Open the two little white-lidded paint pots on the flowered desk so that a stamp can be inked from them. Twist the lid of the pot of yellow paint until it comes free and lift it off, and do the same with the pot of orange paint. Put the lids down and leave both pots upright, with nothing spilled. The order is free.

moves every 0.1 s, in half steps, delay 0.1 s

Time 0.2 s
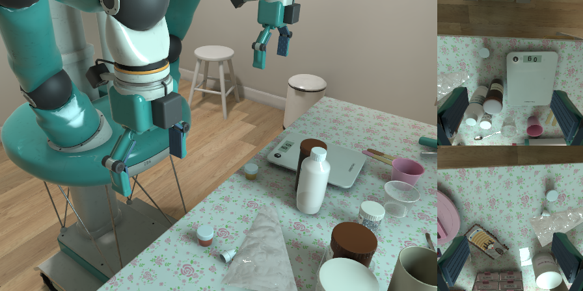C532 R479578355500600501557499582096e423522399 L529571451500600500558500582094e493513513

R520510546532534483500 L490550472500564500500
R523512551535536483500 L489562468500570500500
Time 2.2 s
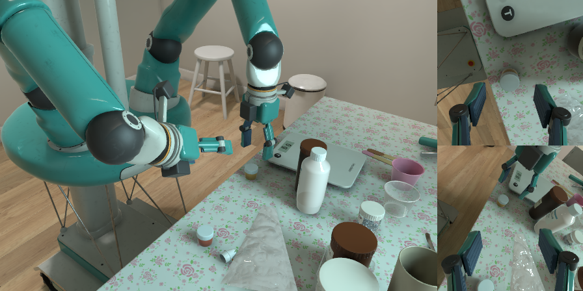C532 R496594392548554569586455476070e420527392 L523617434500600500565500424060e501525494

L499494501
hold
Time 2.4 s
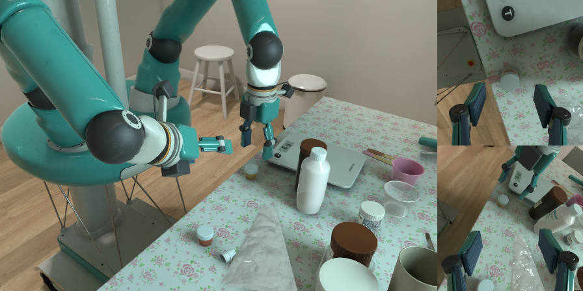C532 R496594392548554569586455476070e419527392 L523617434500600500565500424060e501525494

R499498501
hold
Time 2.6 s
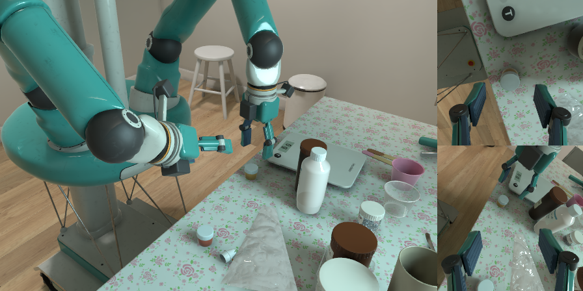C532 R496594393548554569586455476070e419527392 L523617434500600500565500424060e501525494

R500500506506500500500 L499502499500500500492
R508514521523508502500 L491518495
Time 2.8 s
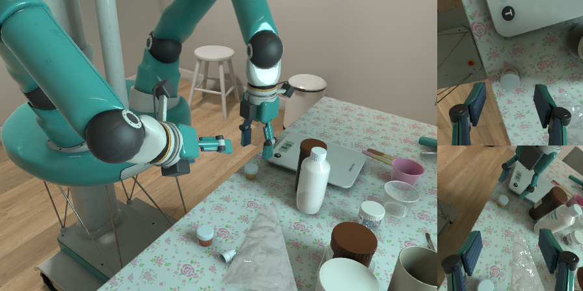C532 R496594393548553570586455475070e420527391 L523617434500600500565500424060e501525494

R516530533541514505500 L487534491
R517536537550516508500 L488542492
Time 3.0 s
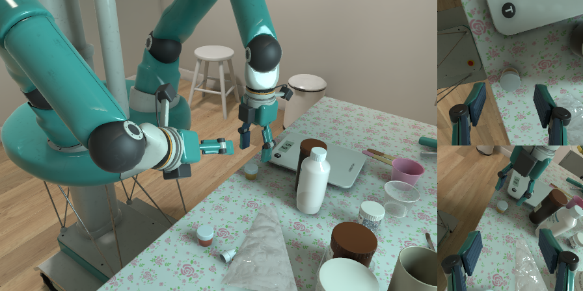C532 R498596396550547573585459468070e420528391 L522620434500600500565500424058e501525493

R514538535551514506500 L494540495
R514540532551512506500 L499528499
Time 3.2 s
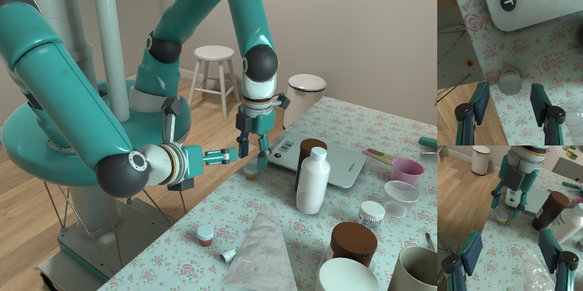C532 R500600399553534578584469456070e423533387 L521625433500600500565500424052e501527491

R513540528553510508500 L499518501500500500460
R508530521553506508500 L499508501500500500460
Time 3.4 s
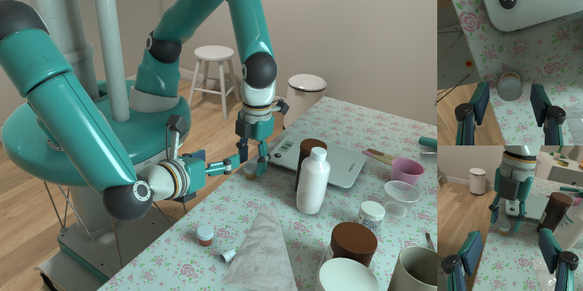C532 R501605403555520581583481448070e426539383 L521628432500600500565500424050e502529489

R502518513547502508500 L499500501499500499460
R500506506529502504500 L499496501499500499465
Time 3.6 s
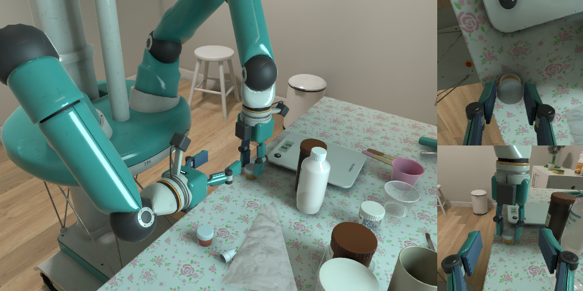C532 R502608405556506582583494444070e430546380 L521628433500600500565500424032e503529489

R500500503
hold
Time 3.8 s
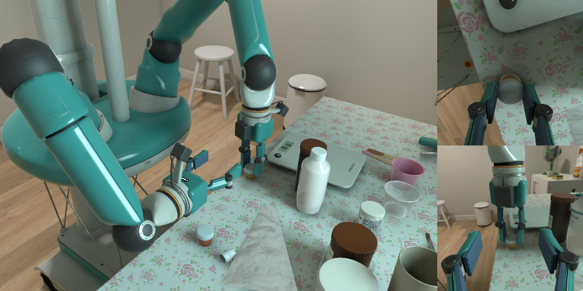C532 R502609405557500582582500443070e431551378 L521628433500600500565500424031e502529489

hold
hold
